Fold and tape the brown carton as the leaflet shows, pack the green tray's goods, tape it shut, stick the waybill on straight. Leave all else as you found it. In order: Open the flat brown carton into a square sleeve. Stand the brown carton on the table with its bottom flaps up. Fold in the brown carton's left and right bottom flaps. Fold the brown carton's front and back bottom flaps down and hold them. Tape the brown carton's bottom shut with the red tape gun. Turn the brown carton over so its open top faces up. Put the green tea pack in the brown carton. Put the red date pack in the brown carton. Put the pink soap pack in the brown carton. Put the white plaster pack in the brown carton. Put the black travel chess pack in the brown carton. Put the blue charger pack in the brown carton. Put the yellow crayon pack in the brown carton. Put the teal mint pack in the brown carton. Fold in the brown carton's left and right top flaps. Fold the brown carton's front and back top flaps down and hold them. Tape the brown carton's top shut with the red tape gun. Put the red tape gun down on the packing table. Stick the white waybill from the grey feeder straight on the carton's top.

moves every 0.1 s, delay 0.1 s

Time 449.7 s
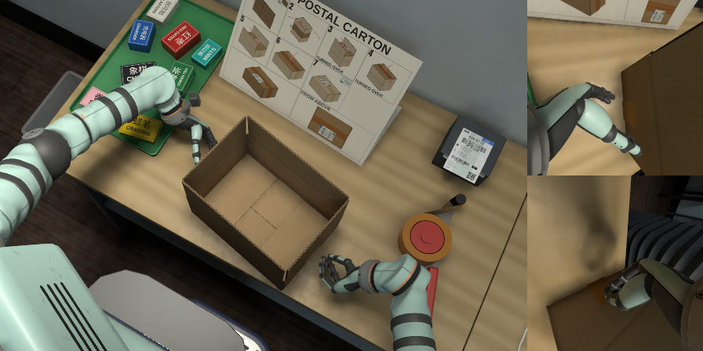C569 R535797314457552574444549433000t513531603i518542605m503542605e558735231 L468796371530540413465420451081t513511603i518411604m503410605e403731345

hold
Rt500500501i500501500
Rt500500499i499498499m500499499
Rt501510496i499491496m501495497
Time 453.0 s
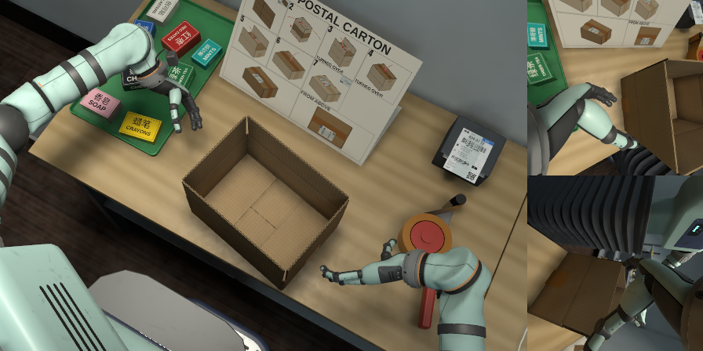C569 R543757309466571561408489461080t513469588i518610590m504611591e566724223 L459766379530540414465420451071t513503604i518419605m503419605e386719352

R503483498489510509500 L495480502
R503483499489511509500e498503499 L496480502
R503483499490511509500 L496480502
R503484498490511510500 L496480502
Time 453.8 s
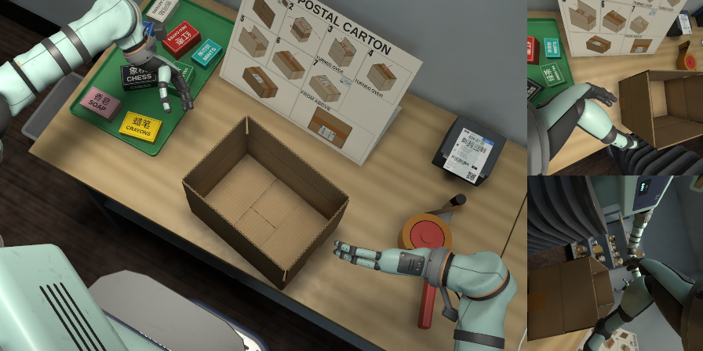C569 R547744308462580546410456503080t513469588i518610590m504611591e566724221 L456750381530540414465420451071t513503604i518419605m503419605e381711355

R503484498489511510500 L496480502
R503484498490511510500 L495480502
R503484498490511509500 L496480502
R503483498489511509500 L496480502
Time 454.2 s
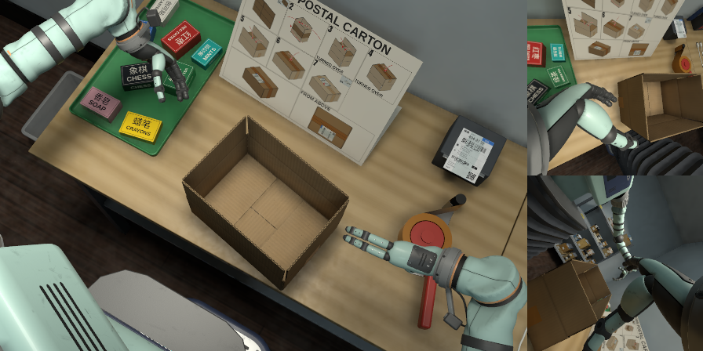C569 R548737308458582539420446526080t513469588i518610590m504611591e566724219 L455741383531540414465420451071t513503604i518419605m503419605e379706356

R503483499489511509500 L496480502
R503484499489511509500 L496480502
R503485498489511510500e498502498 L495480502
R502489498493507507500 L497487501
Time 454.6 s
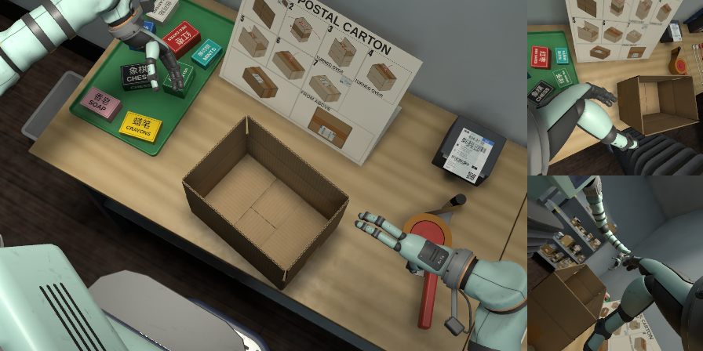C569 R550730307453582532433443548080t513469588i518610590m504611591e566724217 L453733384530540414465420451071t513503604i518419605m503419605e378701358

L498494500
hold
hold
L500499499
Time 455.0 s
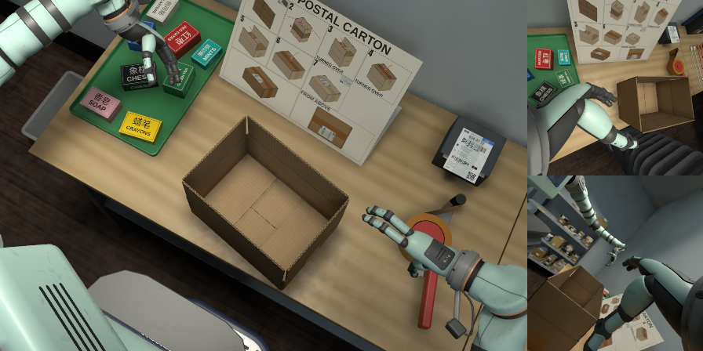C569 R550729307451581531438442553080t513469588i518610590m504611591e566724217 L452731384530540413465420451071t513503604i518419605m503419605e378700358

hold
hold
R498498498
L499499498
hold
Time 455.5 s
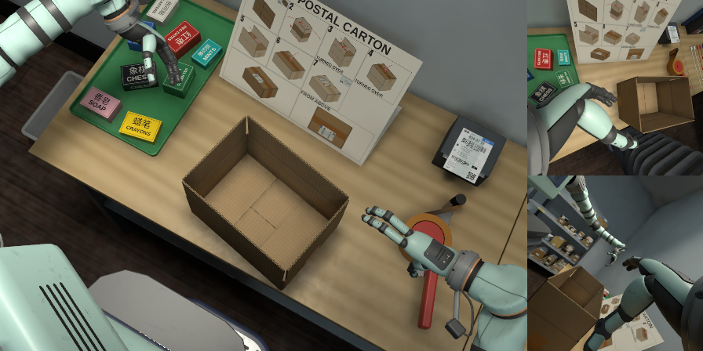C569 R550729307451581531438442553080t513469588i518610590m504611591e565724217 L453731384530540413465420451071t513503604i518419605m503419605e378700358

hold
hold
B503504492
B510511476
B518520459
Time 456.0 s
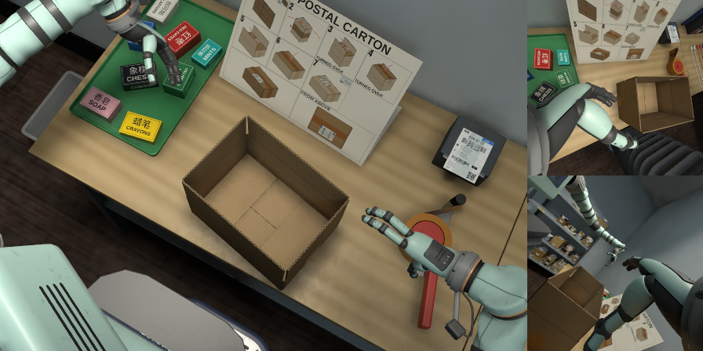C569 R551729305451581532439442554080t513469588i518610590m504611591e563724216 L455730384529540413464420451071t513503604i518419605m503419605e381701363

B524526447
B526528442
L499501505 B525527444
B521523453
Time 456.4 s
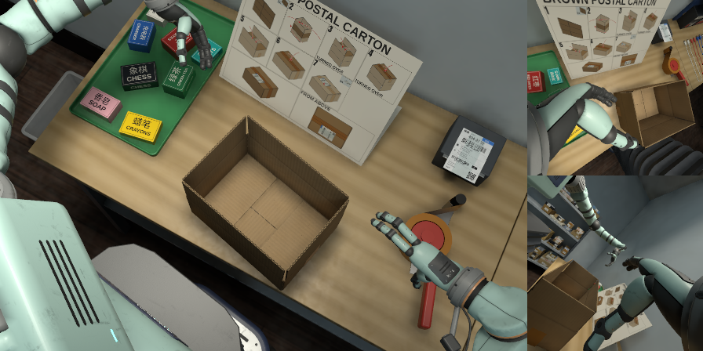C569 R553729305457582539448443564080t513469588i518610590m504611591e551724212 L471731398514540409457420458071t513503604i518419605m503419605e396701388

B514515468
B506506486
hold
hold
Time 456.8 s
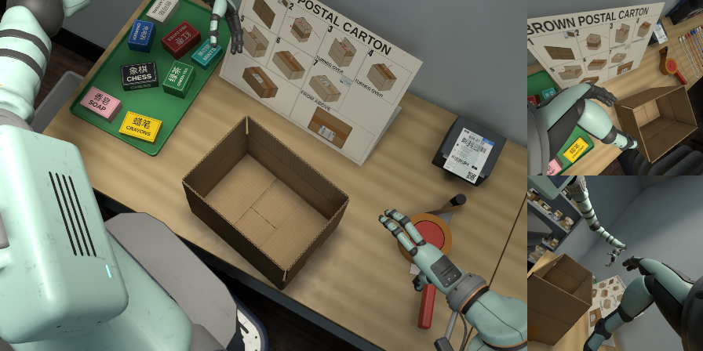C569 R555729303460582542454443567080t513469588i518610590m504611591e546724211 L481731403507540408453420462071t513503604i518419605m503419605e401700396

hold
hold
hold
hold
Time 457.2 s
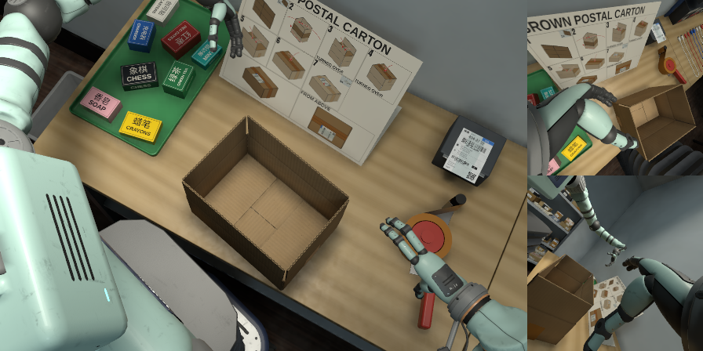C569 R555729302460581542454442567080t513469588i518610590m504611591e547724211 L480731401507540409454420461071t513503604i518419605m503419605e402700395

hold
hold
hold
hold
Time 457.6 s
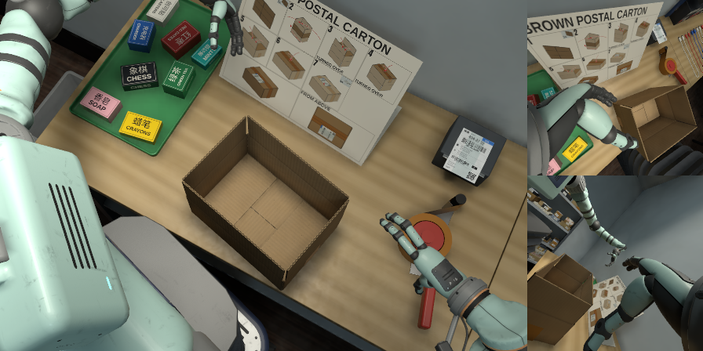C569 R555729302460581542453442567080t513469588i518610590m504611591e547724211 L480731402507540409453420462071t513503604i518419605m503419605e401700395

R499503500e503499498 L499503500e501501501
R499510501e506500495 L500510501e500504502
R500516501e507505494 L500517500e500511503
R500521500e506509495 L499522499e499516503
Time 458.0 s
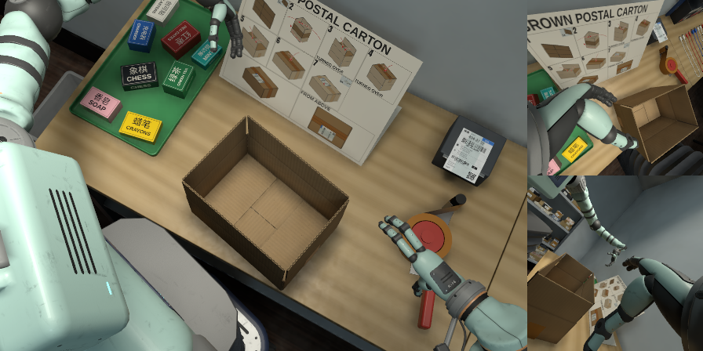C569 R555732302460582542453443567080t513469588i518610590m504611591e548724209 L481734402507540409454420461071t513503604i518419605m503419605e401703396

R499524499500500500500e505510495 L499524499e499518503
R499521499e505511496 L499520499500500500500e500517503
R499518499e505512497 L499518499e500517503
R499517499e504513498 L499518500e500517503
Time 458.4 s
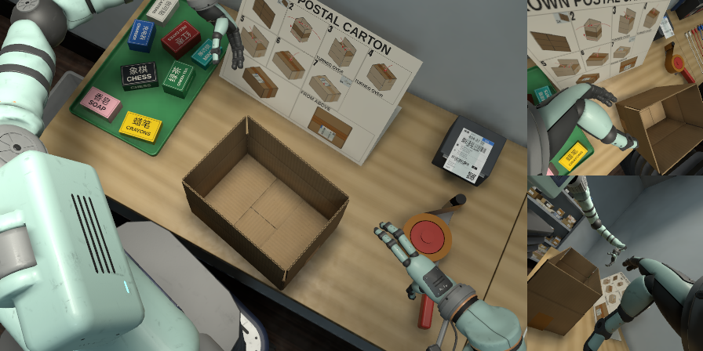C569 R555743303460581542454443567080t513469588i518610590m504611591e550729207 L481745402507540409454420462071t513503604i518419605m503419605e401711397

R499517499e504513498 L499518500e500517503
R499517500e505512498 L499517499e500517503
R499519499e505512498 L499518499e500518504
R499518499e505512498 L499518500e500518504
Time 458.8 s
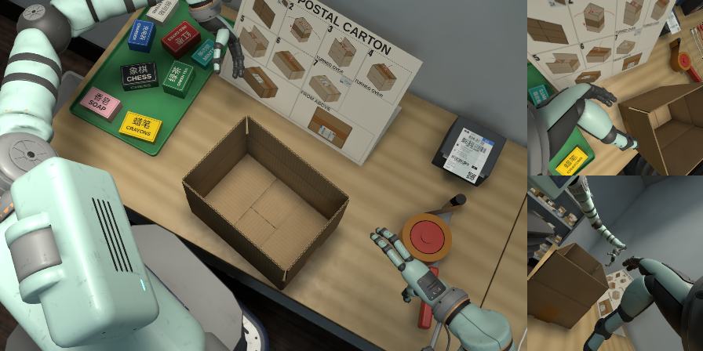C569 R555752303460582542454443567080t513469588i518610590m504611591e552735206 L481754402507540409454420462071t513503604i518419605m503419605e400718399

R499517499e505512498 L499517499e499517504
R499517499e505510498 L499516499e499517504
R499514499e506507498 L498514500e499515504
R499508499e506501498 L498507499e499510504
